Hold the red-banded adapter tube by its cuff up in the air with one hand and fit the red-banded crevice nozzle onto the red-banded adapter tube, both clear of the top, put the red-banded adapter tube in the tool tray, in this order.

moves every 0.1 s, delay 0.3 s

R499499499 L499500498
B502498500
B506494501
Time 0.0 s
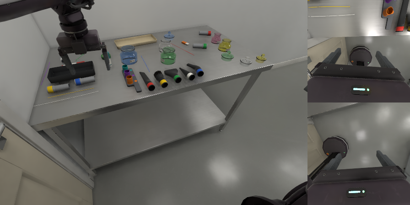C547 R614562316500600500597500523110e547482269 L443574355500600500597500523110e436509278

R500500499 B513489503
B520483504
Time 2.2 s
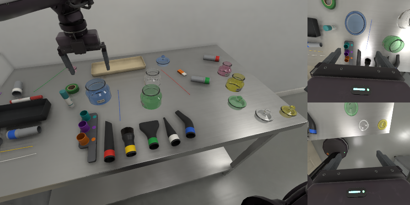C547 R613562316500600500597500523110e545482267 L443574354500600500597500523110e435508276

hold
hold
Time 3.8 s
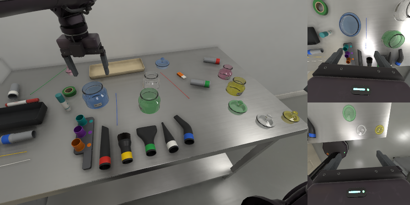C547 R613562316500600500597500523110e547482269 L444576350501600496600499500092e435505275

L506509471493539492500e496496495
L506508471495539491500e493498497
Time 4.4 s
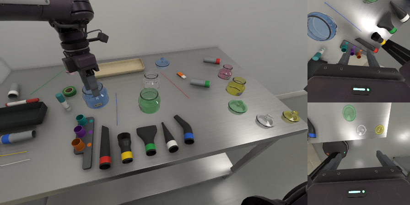C547 R614562316500600500597500523110e547482269 L449582333506598479562480424051e430499269

L506508471496538485500e494500498
L506509471496537484500e494501498
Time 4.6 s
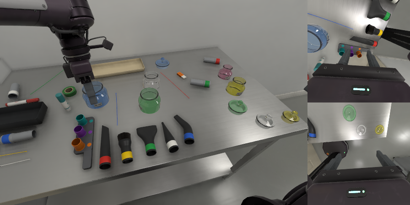C547 R614562316500600500597500523110e547482269 L450584326507596473535472411051e428499268

L506508472496537483500e495499498
L506508472497537482500e496498497
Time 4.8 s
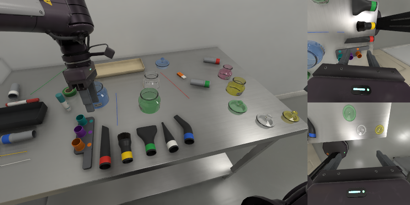C547 R614562316500600500597500523110e547482269 L451586320509594467504467406051e426499267

L505507471497536481500e494501498
L505507471497535480500
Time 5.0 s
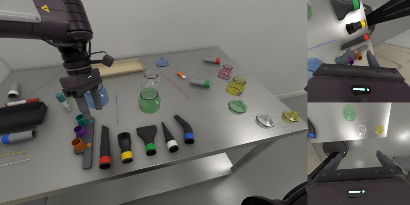C547 R614562316500600500597500523110e547482269 L453587316510592463480465408051e424498266

L506508473498534479500
L505512475498530480500e490507504
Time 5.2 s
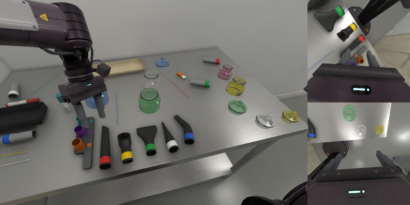C547 R614562316500600500597500523110e547482269 L454590308511589456444469423051e423498265

L504516478498526482500e488514509
L503520484499518487500e490515511
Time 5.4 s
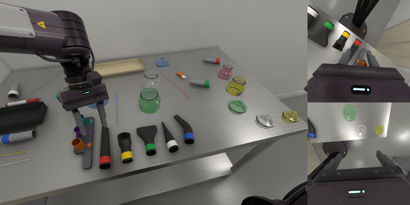C547 R614562316500600500597500523110e547482269 L456591302512586451421478442051e421498264

L502521490500511492500e492516512
L500518495e495514511
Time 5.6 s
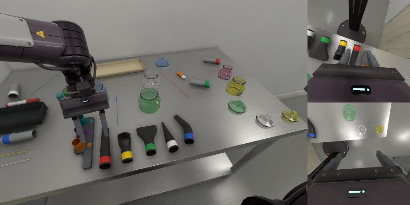C547 R614562316500600500597500523110e547482270 L457594297514583446408491462051e419499265

L499513497500501499500e497511508
L500506498500500500500e500507506
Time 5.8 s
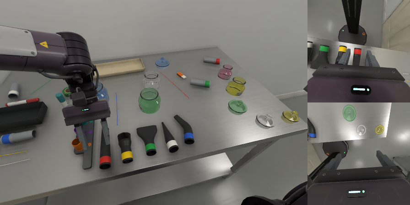C547 R614562316500600500597500523110e547482269 L458599294514582444404499473051e416502267

L500501499
L499499499
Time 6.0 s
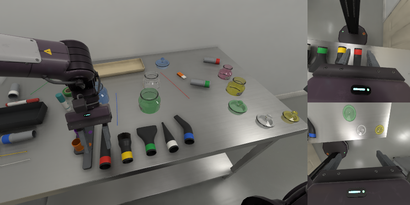C547 R614562316500600500597500523110e547482269 L458603293514581444403500476051e414505269

hold
hold
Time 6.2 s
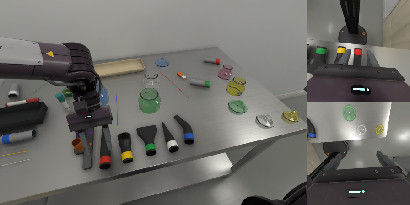C547 R614562316500600500597500523110e547482269 L458604293514581444403500476051e414507270

hold
hold
L499499498
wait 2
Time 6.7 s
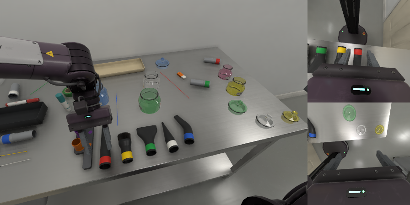C547 R614562316500600500597500523110e547482269 L458604293514581444403500476051e414507270

L499507499e499508506
L499516500e497516511
L499527501e498521515
L499534502e498526517
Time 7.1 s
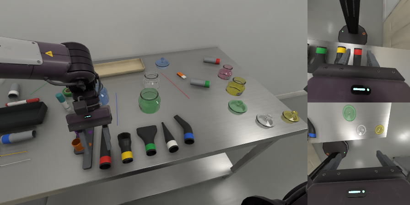C547 R614562316500600500597500523110e547482269 L458604293514581444403500476051e414507270

L500533500500501500500e497527516
L500526499e499522512
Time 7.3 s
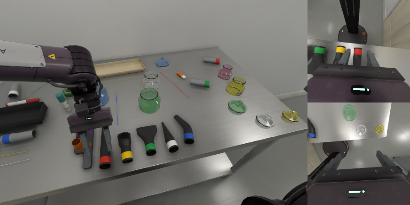C547 R614562316500600500597500523110e547482270 L457607293514581444403500476051e413510272

L499516498
L499507499
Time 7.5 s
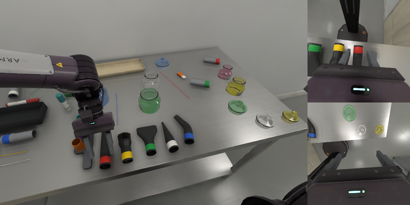C547 R614562316500600500597500523110e547482269 L457615294514581443403500476051e412516275

L499502499
hold
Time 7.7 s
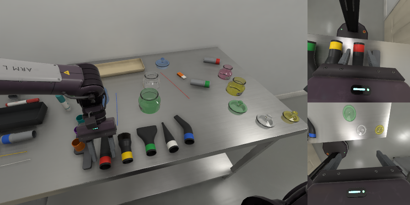C547 R614562316500600500597500523110e547482269 L458620294514581443403500476051e412521278

hold
L500500499500500500460
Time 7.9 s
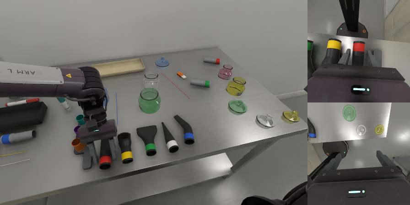C547 R614562316500600500597500523110e547482269 L457623294514581443403500477051e412522278

L500500499500500500460
L500499499500500500460
hold
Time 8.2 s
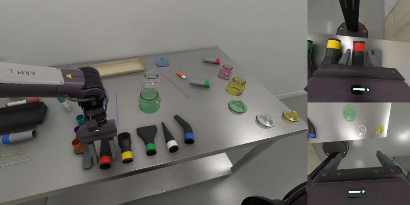C547 R614562316500600500597500523110e547482269 L457623294514581443403500476051e411522278

L499499498501500500462
hold
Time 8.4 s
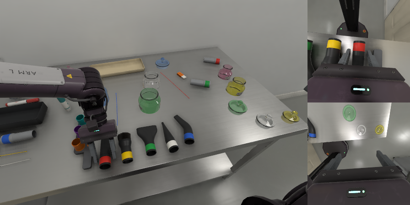C547 R614562316500600500597500523110e547482269 L457623294513581443403500477051e412522279

hold
hold
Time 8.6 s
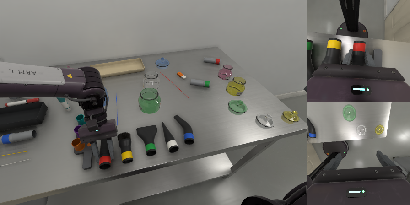C547 R614562316500600500597500523110e547482269 L458623294513581443403500476036e412522279

hold
hold
